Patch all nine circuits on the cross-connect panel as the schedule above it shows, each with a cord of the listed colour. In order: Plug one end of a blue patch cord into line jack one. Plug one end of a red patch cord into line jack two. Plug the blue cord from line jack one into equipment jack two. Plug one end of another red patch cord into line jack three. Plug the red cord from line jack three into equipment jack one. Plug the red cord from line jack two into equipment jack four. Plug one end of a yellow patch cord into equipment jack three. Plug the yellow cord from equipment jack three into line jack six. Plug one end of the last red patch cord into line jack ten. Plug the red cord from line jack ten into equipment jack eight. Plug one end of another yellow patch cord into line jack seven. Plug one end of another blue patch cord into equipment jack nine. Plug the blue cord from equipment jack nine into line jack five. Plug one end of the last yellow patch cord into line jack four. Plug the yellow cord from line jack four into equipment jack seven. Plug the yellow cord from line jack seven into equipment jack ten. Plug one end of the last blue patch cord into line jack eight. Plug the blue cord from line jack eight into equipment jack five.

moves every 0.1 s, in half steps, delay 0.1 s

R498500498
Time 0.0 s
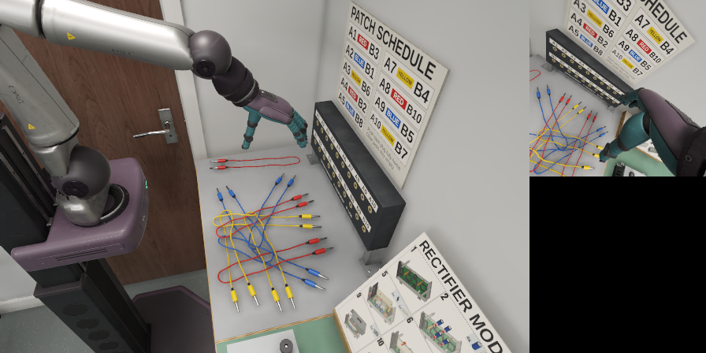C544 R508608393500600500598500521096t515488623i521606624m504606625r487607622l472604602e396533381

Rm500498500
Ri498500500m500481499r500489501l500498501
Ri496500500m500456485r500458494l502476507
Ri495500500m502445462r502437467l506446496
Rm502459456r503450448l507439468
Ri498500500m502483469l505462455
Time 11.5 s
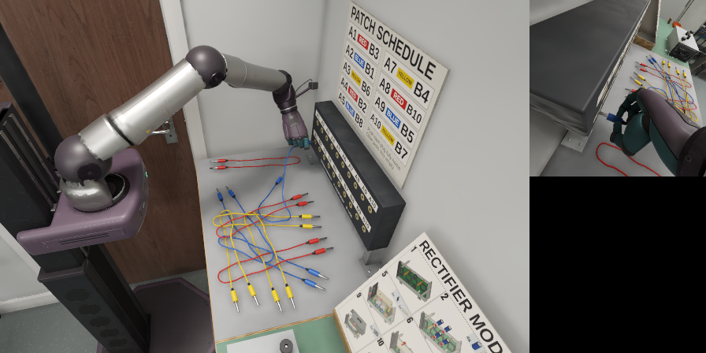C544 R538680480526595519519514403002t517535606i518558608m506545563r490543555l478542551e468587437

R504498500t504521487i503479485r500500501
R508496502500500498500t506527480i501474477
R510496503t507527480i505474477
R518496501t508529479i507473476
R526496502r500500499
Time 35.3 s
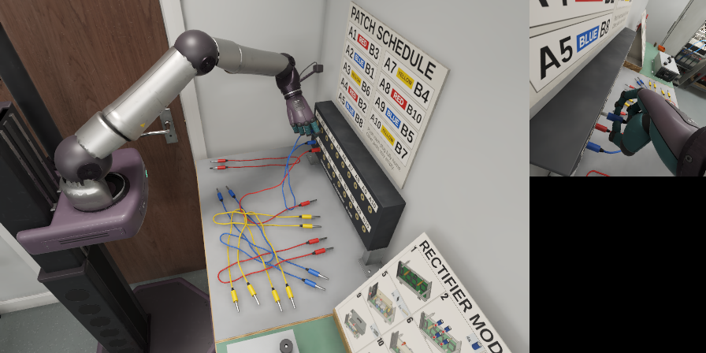C544 R542661469529596505518500402001t519535606i524558609m507545563r490543556l478542550e464577434

R506496500t505525483i505477482
R514496501t505528480i506475479r500501499
R522496501
R528496504t506527480
R530494504
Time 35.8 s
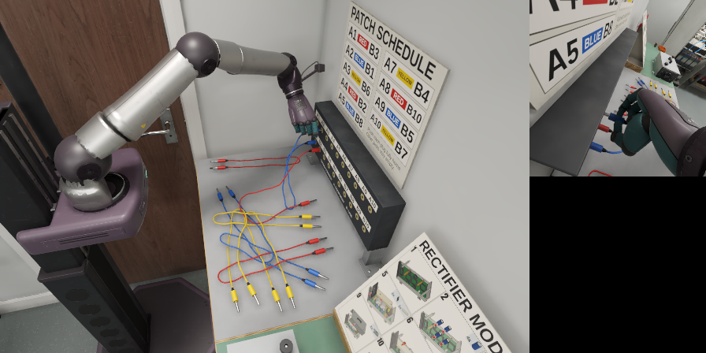C544 R543661470529596505518500402000t516536605i518558608m507545563r490543556l478541551e465579434

R534494506
R528492504
R522492503
R516492501502498494500
R506496498503498488500e488484503
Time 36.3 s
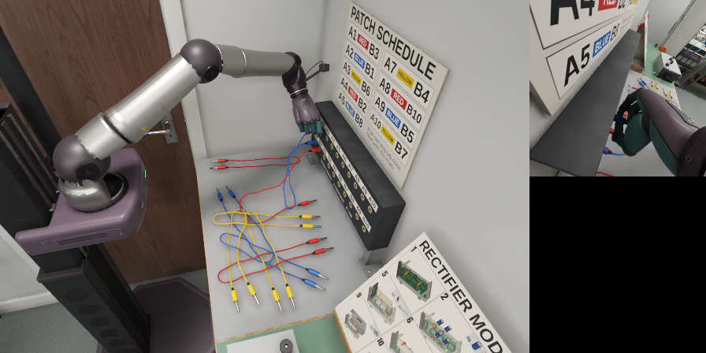C544 R546661471529596505518500402000t514537605i518558608m507545563r490543556l478541551e466583436

R498496494503498482500
R494498494503500480500
R494496494503500484500
R496496494503500490500
hold
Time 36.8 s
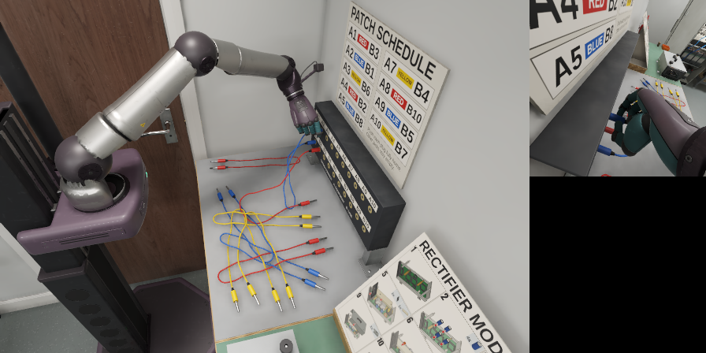C544 R546661471538592507518500402000t516537605i518558608m507545563r490543556l478541551e463578436

hold
hold
R498496496t504521486i504479485
Rt501508496i501492496
R498494498t500499500i500501500
R496492498t500497500i499503500
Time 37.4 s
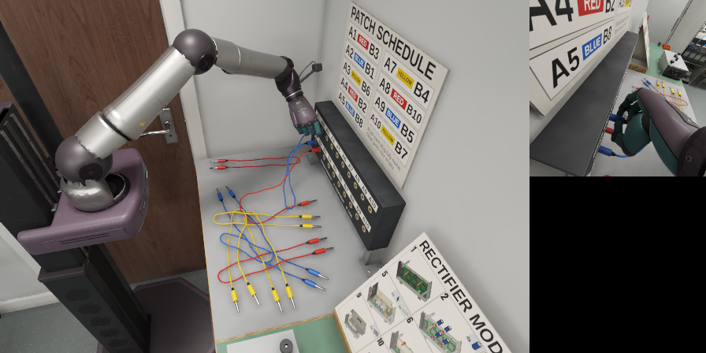C544 R546661471540591507519500402001t515536606i518558608m507545563r490543556l478541551e463577436

R488478497t501495500i500505500
R478462495500498500500t502495500i500504499m500499505r500498504l500500503
R468458494500488500500m500499506r500499503l500499503
R460466496498474500500t501499501m500500506r500498507l501498506
R448482499496458498500m500500506r500499504l500498504
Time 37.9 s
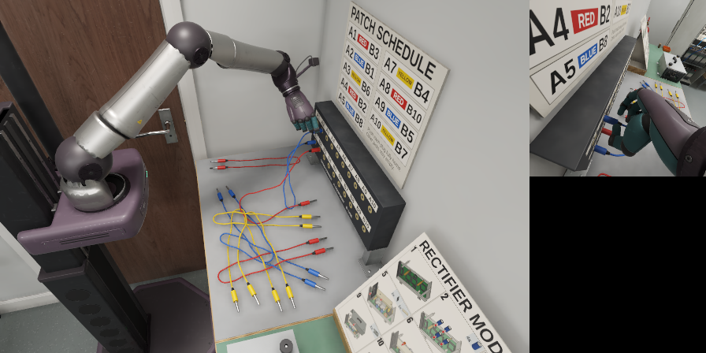C544 R543655470540591509522500402009t517530606i518564608m507544568r490542559l478541554e461572434

R438494502492442498500m500500505r500500504l500500503
R428508504488432495500r500500502l500500502
R424520506486424491500m500500502r500500502
R424528506485422489500
R428534506483420485500r500499501l501500501
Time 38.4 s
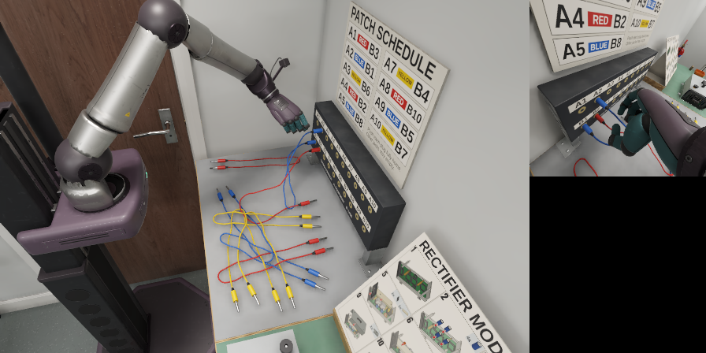C544 R530656472538591519561491422009t517530607i518564608m507544574r490541564l478539559e451558427

R430536506485420483500r500499501
R432538506487420481500l500500501
R433538508489420481500r500500501
R435538508491418483500
R435540508495418486500
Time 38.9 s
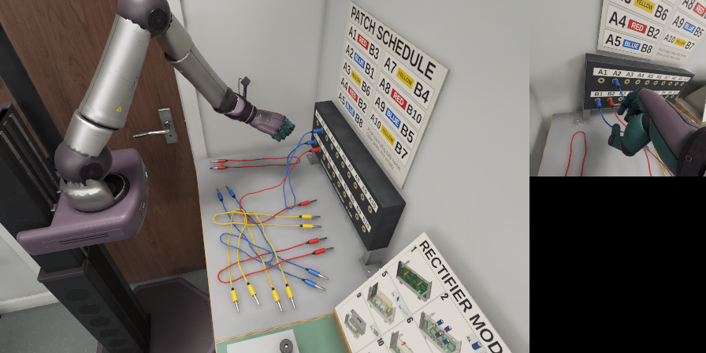C544 R516664474535588531592475469009t517530607i518564608m507544574r490540566l478539560e444552426

R435540510499416490500
R435540512500416494500
R435538512502416498500
R437538512502416502500
R437538512500416508500
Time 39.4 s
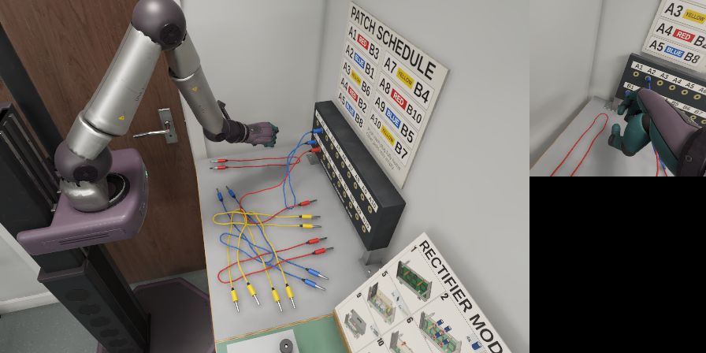C544 R502673476516588545592470526009t517530607i518564608m507544574r490540566l478539560e453555416

R437538512495416510500
R441536511493418512500
R453530507493432510500e565562388
R466524504494446506500e556564397
R474518504494458504500
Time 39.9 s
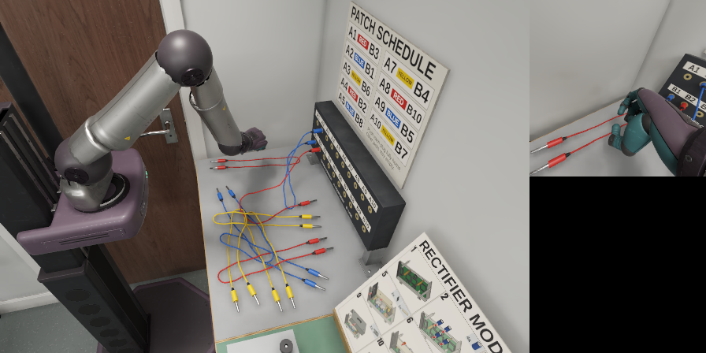C544 R488681479484590541566479572009t517530607i518564608m507544574r490540566l478539560e467564397

R476516505496462504500e539566422
R476518507496462502500e528550460
R470524506494458502500e513516525
R461528510492454502500
R451534511490448503500
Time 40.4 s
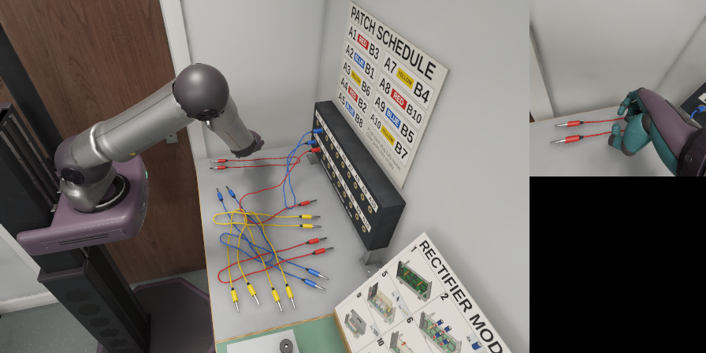C544 R482685480471591531543483589009t517530607i518564608m507544574r490540566l478539560e474574385

R443540511490442503500
R441546509492438502500
R446546507494442500500
R454544505496452500500
R464542504498468500500e514538539
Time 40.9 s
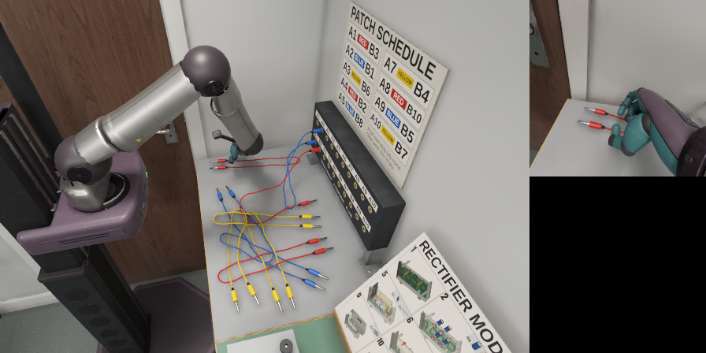C544 R471695482462592512504489599009t517530607i518564608m507544574r490540566l478539560e474575406

R472540502500482500500
R482528501
hold
hold
hold
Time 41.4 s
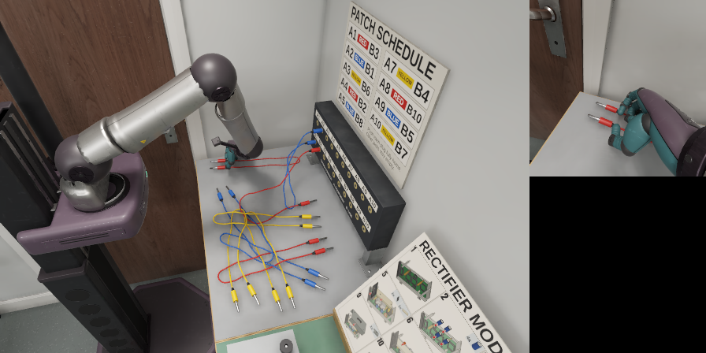C544 R466701482461592507493490599009t517530607i518564608m507544574r490540566l478539560e476581411

hold
R492510498498500500500
R484524497494502500500
R478534497492502500500
R478536497492502500500
R482532497494502500500
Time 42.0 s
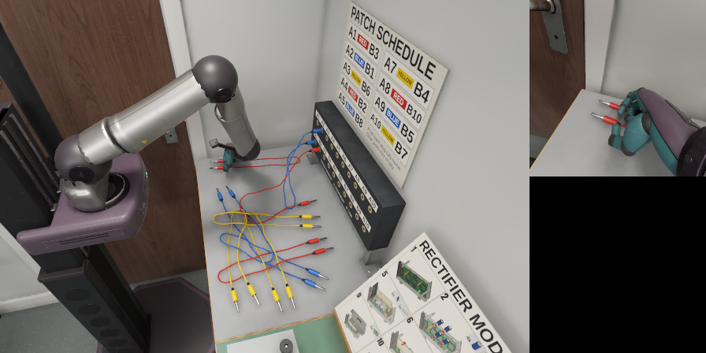C544 R464705482461592504494493600009t517530607i518564608m507544574r490540566l478539560e476583413

R486528499
R492522500
R496516500
R498510498
hold
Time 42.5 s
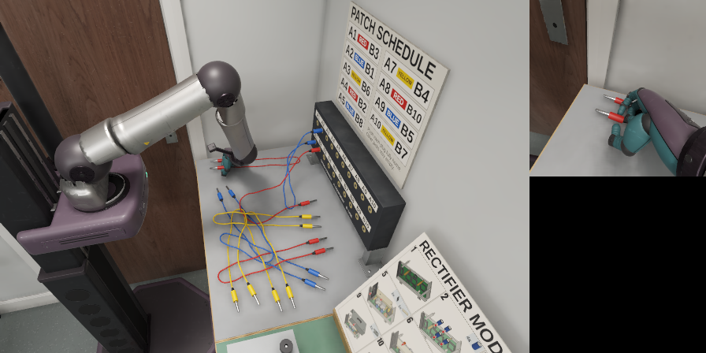C544 R462710482461592503494495600009t517530606i518564608m507544574r490540566l478539560e478587415

hold
Ri500499500
hold
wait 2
Rt500502501i500498500
Rt500504500i500495500
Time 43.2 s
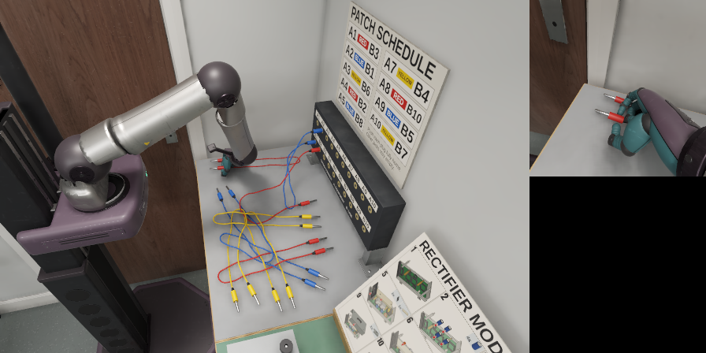C544 R462710482461592502494495600008t518530606i518563608m507544574r490540566l478539560e478587415

hold
Rt500504500i501495500
Ri500499500
Rt500503499i501496498m500500499r500500499l500500499
Rt501509495i502491494m500500497r500500497l501500497
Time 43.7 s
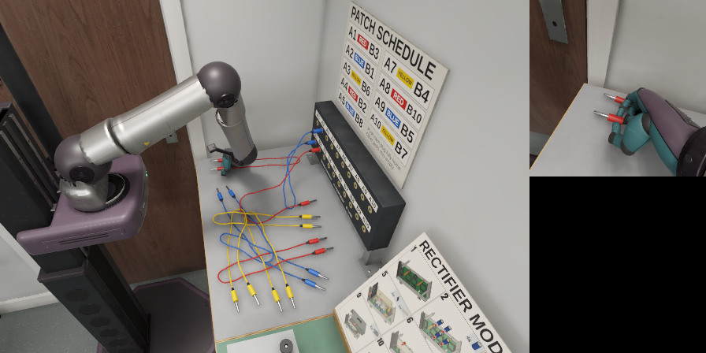C544 R462710482461592502494495600003t518533606i518559608m507544574r490540566l478539560e478587415

Rt501515492i503485491
Rm500500497r500500497l501501497
R498484498t501513493i502488493m500500497r500500497l501500497
R498464498t501514492i503487492m500500497l500500498
R502448496500508500500t501511494i502489494m500500497r500500497l500500498e485456483
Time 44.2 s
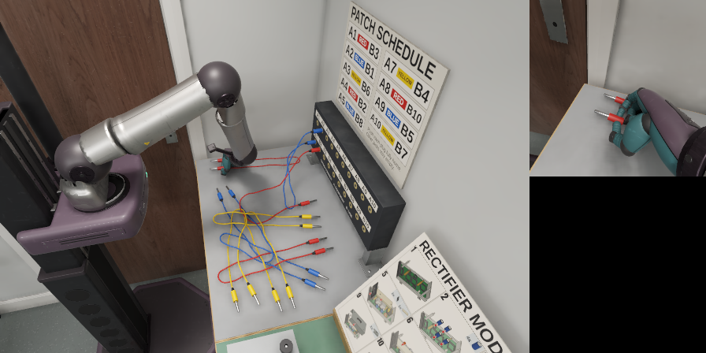C544 R462710482461592503494495600001t518535605i519557607m507544569r491540561l479540555e478587415

R505442490500518500500t500506497i501493497m500500497l500500498e486452465
R513442485500536502500t500504498i501495498m500500497r500500497l500501498e492456435
R519442477502550502500m500500497l500501498
R521452475504550500500m500500497r499501498l500501498
R515468477504540500500m500501498
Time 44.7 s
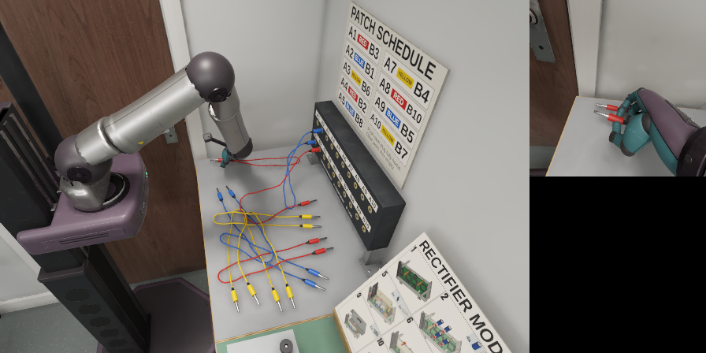C544 R465698480462592511515494599002t518534606i518558608m507544565r491540558l479541552e476578406

R511480483502530500500
R509486488502526500500m500501499r500501499l500501499
R509486488504524500500e516552399
R503488486504522502500e506524438
R505486484504524500500r500502499e483466513
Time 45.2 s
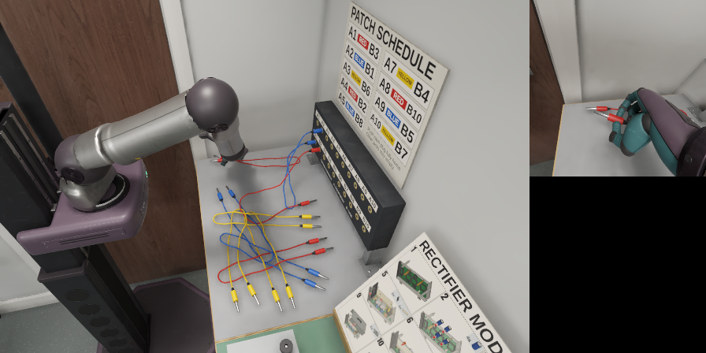C544 R468694478465591521537492593002t518534606i518558608m507545563r490542556l478542551e478582385

R509484483506534498500e461414588
R521480481508548494500
R529478476508560492500
R534476470511568491500t500506497i501494497
R534476468509574488500t501507496i502492496
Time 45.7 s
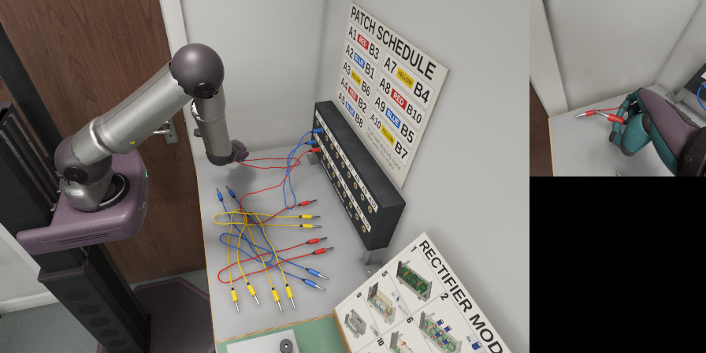C544 R471691475475590535562487577002t518534606i518558608m507545563r490543556l478542551e472570396

R532478466509576488500t501509495i502491494e461468584
R530478466505578490500t501511494i502489493
R528480466504576494500t501512493i502488493
R528480468502576496500t501514492i502487492
R526480467502576500500i503487492
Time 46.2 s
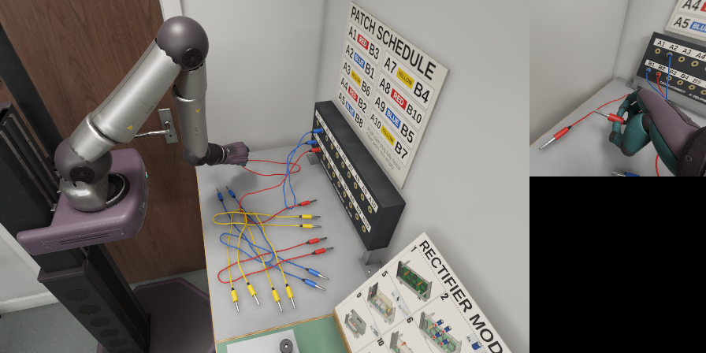C544 R479686469503589546592479534002t518535605i519557607m507545562r490543556l478542551e464563412

R524480469502578506500t502516491i503484491
R524480471501576510500
R524482471503576516500
R524482473507574518500
R524482473509574521500
